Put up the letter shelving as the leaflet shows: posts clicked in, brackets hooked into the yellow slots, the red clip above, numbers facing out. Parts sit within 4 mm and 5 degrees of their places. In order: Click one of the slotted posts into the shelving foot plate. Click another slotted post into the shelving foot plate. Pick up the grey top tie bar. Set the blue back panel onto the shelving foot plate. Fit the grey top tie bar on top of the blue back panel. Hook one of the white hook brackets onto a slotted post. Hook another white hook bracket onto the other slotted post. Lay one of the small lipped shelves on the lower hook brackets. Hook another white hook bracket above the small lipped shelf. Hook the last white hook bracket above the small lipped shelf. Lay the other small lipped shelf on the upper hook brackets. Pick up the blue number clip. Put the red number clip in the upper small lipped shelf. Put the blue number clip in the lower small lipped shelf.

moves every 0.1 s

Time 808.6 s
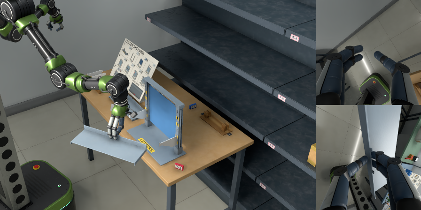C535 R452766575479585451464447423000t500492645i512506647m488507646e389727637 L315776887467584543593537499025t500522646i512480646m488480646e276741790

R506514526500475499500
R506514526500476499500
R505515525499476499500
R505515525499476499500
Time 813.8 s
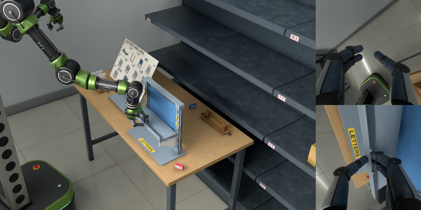C535 R479814659539588527575452546000t500492645i512506646m488507646e386739667 L316776887467584543593537499025t500522646i512480646m488480646e276741790

hold
hold
R500498501499500501500
R501499501497499503500
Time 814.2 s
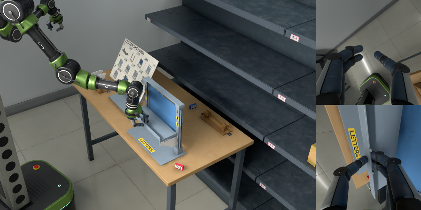C535 R479814659539588526575453547000t500492645i512506646m488507646e387738667 L315776887467584543593537499025t500522646i512480646m488480646e276741790

R501500502496499504500
R500502502496500505500
R500503501497500504500
R501503501498500503500
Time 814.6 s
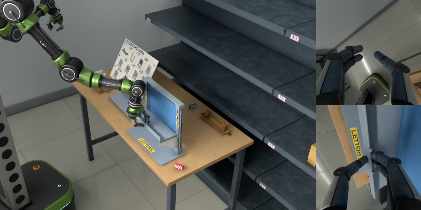C535 R480815660534591523577459549000t500492645i512506646m488507646e391736668 L315776888467584543593537499025t500522646i512480646m488480646e276741790

R501503502
R503503502
R502504502501500499500
R501504501501500498500
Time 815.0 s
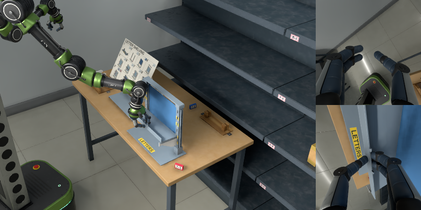C535 R481817660533592522578460549000t500492645i512506646m488507646e394734668 L315776887467584543593537499025t500522646i512480646m488480646e276741790

R499504500502500497500
R499504500502500497500
R498504500502500497500
R498503500
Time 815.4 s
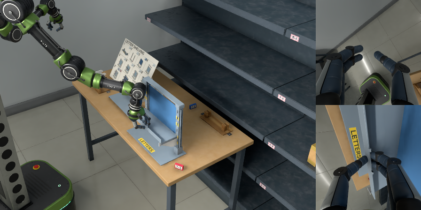C535 R481819660535591524577458548000t500492645i512505646m488506646e393734668 L315776887467584543593537499025t500522646i512480646m488480646e276741790

R498502500501500498500
hold
hold
hold
R499499500t500516493i500480488m500482490
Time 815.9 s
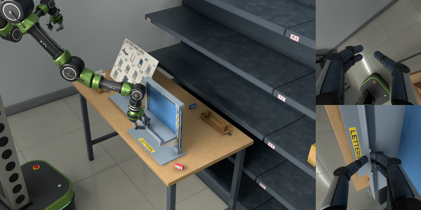C535 R480820660536590524576457548000t500491645i512505646m488506646e392734667 L315776887467584543593537499025t500522646i512480646m488480646e276741790

R499498500t500505498i500493497m500494497
R499493500501500499500t500499500i500501500m500501500
R498486500t500498500i500502500m500502500
R496475502502501498500t500497500i500503500m500503500
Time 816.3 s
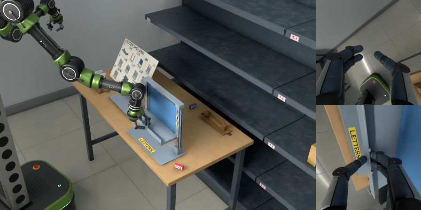C535 R481818660536590525576456548002t500488646i512507647m488508646e392735667 L315776887467584543593537499025t500522646i512480646m488480646e276741790

R494466507503502497500t500497499i500504499m500504499
R486465522505505498500t500489499i500513500m500511500
R478470539507508499500t500490500m500511501
R471476553509511500500t500493501
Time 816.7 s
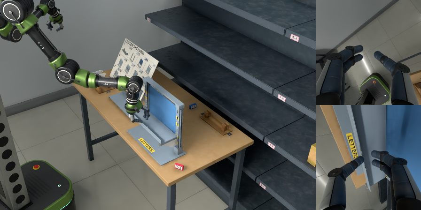C535 R478808666540588527577452542020t500480645i512517646m488517646e384740670 L315776887467584543593537499025t500522646i512480646m488480646e276741790

R467481560509512501500
R465484563510513501500
R464486564510513502500t500501500
R464488564510513501500
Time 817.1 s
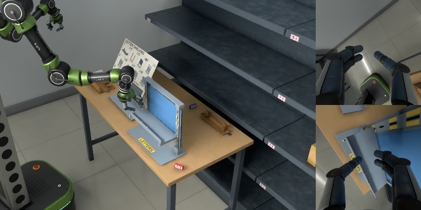C535 R468802685543585529582449526026t500477646i512521647m488520647e372746675 L315776888467584543593537499025t500522646i512480646m488480646e276741790

R464488563510513502500
R463488563510513502500
R463487563510513502500
R463487563510513501500
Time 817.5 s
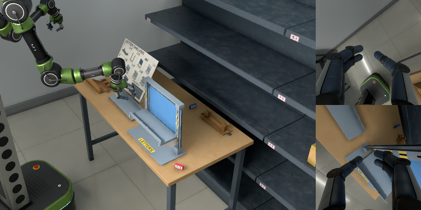C535 R457798706547583531585449508025t500478646i512521647m488520647e360750679 L315776888467584543593537499025t500522646i512480646m488480646e276741790

R463486562510512501500
R463486562511512501500
R463485561511512502500
R462486561511513502500
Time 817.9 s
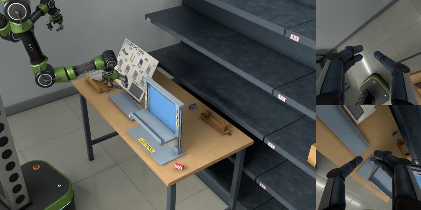C535 R446794726550580533586450491025t500478646i512521647m488520647e351752680 L315776888467584543593537499025t500522646i512480646m488480646e276741790

R462486561511513502500
R462485561511513502500
R462485561511512502500
R462484561511512502500
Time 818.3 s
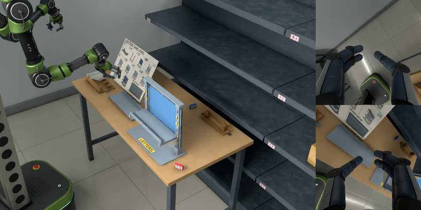C535 R436790744554577534584453475025t500478646i512521647m488520647e345752680 L315776888467584543593537499025t500522646i512480646m488480646e276741790

R462484560510512502500
R464484558510512502500
R467484554510511502500
R470486548509510502500
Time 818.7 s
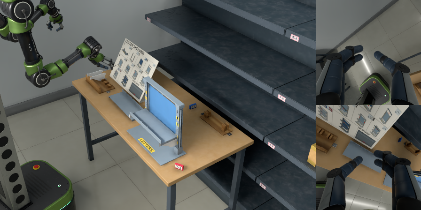C535 R423784766557575534580459457025t500478646i512521647m488520647e343753681 L315776888467584543593537499025t500522646i512480646m488480646e276741790

R474488541508508502500
R478491532507506502500
R483493524506505501500
R489495515
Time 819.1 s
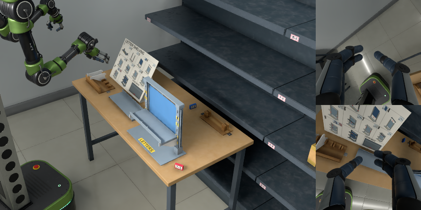C535 R416781777558573534577463448025t500478646i512521647m488520647e343752683 L315776888467584543593537499025t500522646i512480646m488480646e276741790

hold
hold
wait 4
R500500498
hold
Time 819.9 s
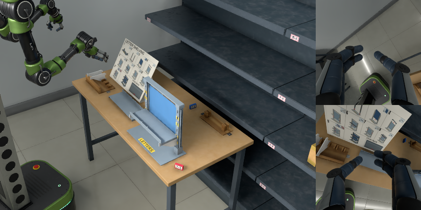C535 R414781780559573535576465445025t500478646i512521647m488520647e343752684 L315776888467584543593537499025t500522646i512480646m488480646e276741790

hold
R500500498
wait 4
R500502499e502503502 L500502499e501502501
R500508499e502508502 L500507499e501508501
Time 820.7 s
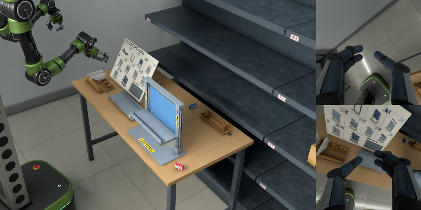C535 R415781779559573535576465446025t500478646i512521647m488520647e343753683 L315777888467584543593537499025t500522646i512480646m488480646e276741790

R500515499e502516502 L500515499e501515501
R499522499e501522502 L500522499e501522501
R499528499e501526501 L500529499e500526501
R499533499e501528501 L499533499e500528500
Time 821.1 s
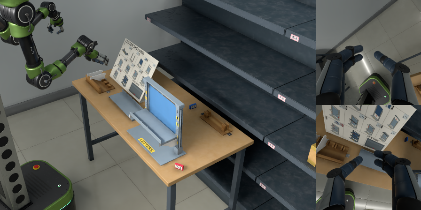C535 R415787779559573535576465445025t500478646i512521647m488520647e343759683 L315783888467584543593537499025t500522646i512480646m488480646e276747790

R500532499e501528501 L499532499e500528500
R500530499e501528501 L499529499e500528500
R500528499e501528502 L500527499e501527501
R499528499e501528502 L500527498e501527501
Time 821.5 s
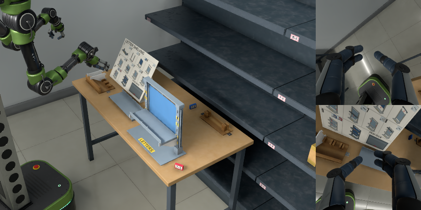C535 R415797780559573535576465446025t500478646i512521647m488520647e343768683 L315792888467584543593537499025t500522646i512480646m488480646e276756789

R499528499e501528502 L500528499e501527501
R499528499e501528501 L499528499e501528501
R500528499e501528502 L499528499e501528501
R500527499e501528502 L499527499e501528501
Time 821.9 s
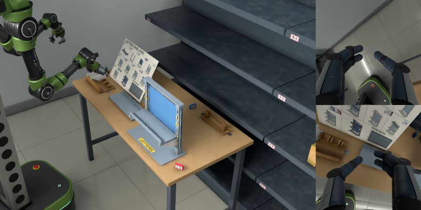C535 R415807780559573535576465446025t500478646i512521647m488520647e343777683 L315803888467584543593537499025t500522646i512480646m488480646e276765789

R500526499e502528502 L500526499e501528501
R500527499e501528502 L500526499e501528501
R499527499e501528502 L500526499e501528501
R499528499e501528501 L500527499e501528501
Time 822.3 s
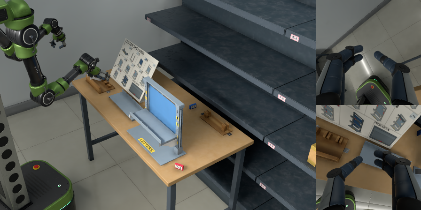C535 R415816780559573535576465446025t500478646i512521647m488520647e343786683 L315811888467584543593537499025t500522646i512480646m488480646e276774789

R499527499e501528501 L500527499e501528501
R500524499e502528502 L499525499e501528501
R500519499e502526503 L499519499e501525502
R500512499e502518503 L499512499e501517502
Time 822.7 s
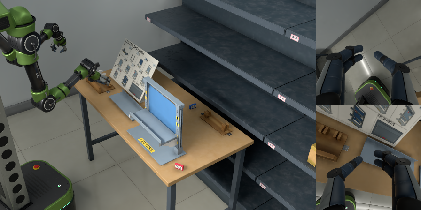C535 R415824780559573535576465446025t500478646i512521647m488520647e343795683 L315820888467584543593537499025t500522646i512480646m488480646e276783789

L500505499
hold
hold
hold
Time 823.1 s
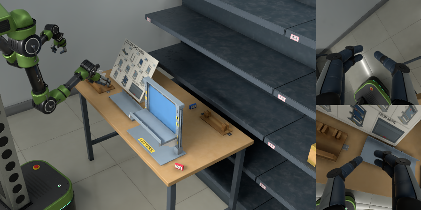C535 R415826779559573535576465445025t500478646i512521647m488520647e343797684 L315821888467584543593537499025t500522646i512480646m488480646e277786790

R496500506501501500500t500502500i500499500m500499500
R492500514502503501500t500505498i500497499m500496499
R485500524503505501500t500501500i500499500m500499500
R480501532504507501500i500499500
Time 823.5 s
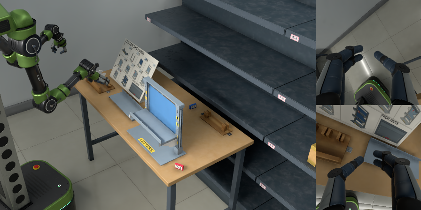C535 R412826784560572535574466442021t500481645i512519646m488519646e343797685 L315821888467584543593537499025t500522646i512480646m488480646e277786790

R475501541506509501500
R471502548507510501500
R468502553508511501500
R466501556509511501500
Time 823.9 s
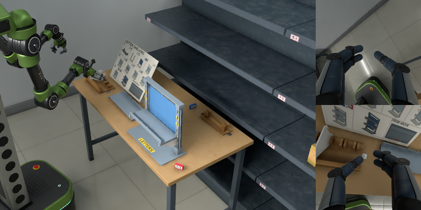C535 R403827800563571532567471432022t500480646i512519646m488519647e344796691 L315821888467584543593537499025t500522646i512480646m488480646e277786790

R465501556509511501500
R464502556509511502500
R464501555509511502500
R465501554509510502500
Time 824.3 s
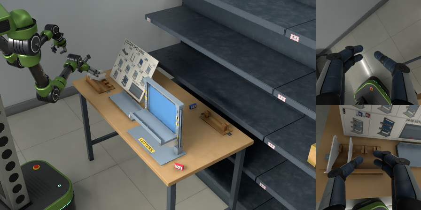C535 R392827818566569530558479421022t500480646i512519646m488519647e344794702 L315821888467584543593537499025t500522646i512480646m488480646e276786790

R466502550509509502500
R469505546509509501500
R473510538508508502500
R479513531507507501500
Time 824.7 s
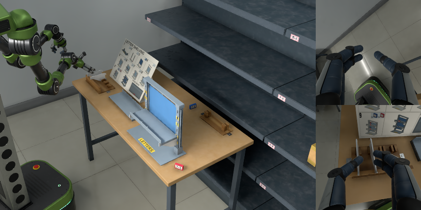C535 R383830833568567529550487414022t500480646i512519646m488519647e343789714 L315821888467584543593537499025t500522646i512480646m488480646e276786790

R488515523
R496515516503502501500
R501510509502501501500
hold
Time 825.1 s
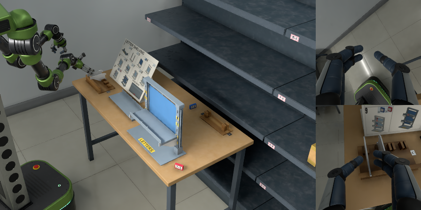C535 R381834839569567529547490412022t500480646i512519646m488519647e342786721 L315821888467584543593537499025t500522646i512480646m488480646e276786790

hold
R500500499
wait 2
R506505503
R513511507500500499500
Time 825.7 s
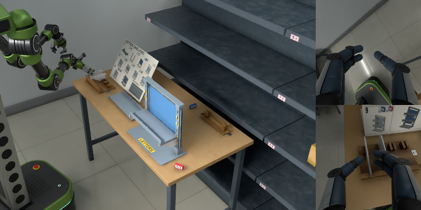C535 R382835839568567530547491412022t500480646i512519646m488519647e342786722 L315821888467584543593537499025t500522646i512480646m488480646e276786790

R518515510
R518516510
R514514508
R511511506
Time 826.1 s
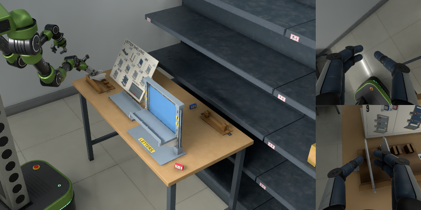C535 R387840843569566529547490412022t500480646i512519646m488519647e344782727 L315821888467584543593537499025t500522646i512480646m488480646e276786790

hold
hold
hold
R500500499
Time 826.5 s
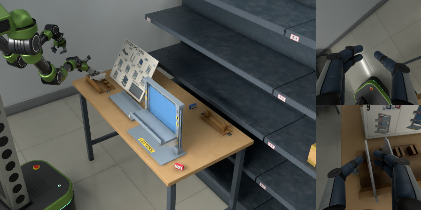C535 R389842844569566529547490412022t500480646i512519646m488519647e345781729 L315821888467584543593537499025t500522646i512480646m488480646e276786790

hold
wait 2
Rt500505500i500495500m500495500
hold
Rt500505500i500495500m500495500
